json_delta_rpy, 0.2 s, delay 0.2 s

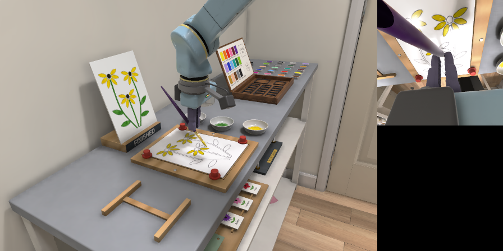R 603 166 75, 7 -1 -100, 1 -100 1, 7. Camera 304 664 355, 48 -76 -44, -86 -51 -5

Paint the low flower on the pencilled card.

{"arm": {"position": {"x": 1.3, "y": -4.0, "z": -4.1}, "grip": 0.00}}
